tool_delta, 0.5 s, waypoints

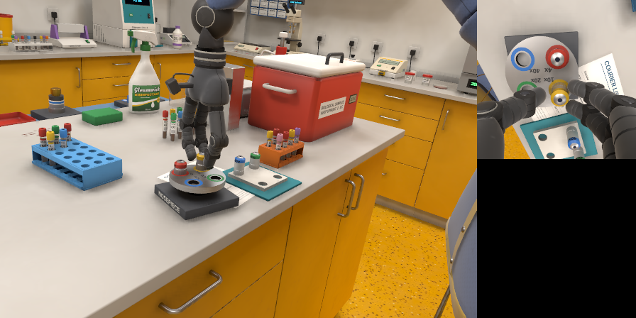R -41 290 762, 1 100 0, -51 0 86, 27, tips 0 -26 177, 15 24 178, -15 24 178. Base. Camera 380, 4 36 93, 99 -10 0

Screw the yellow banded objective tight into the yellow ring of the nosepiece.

R500500503500500501474t500509500i500490500m500493501 B500500500
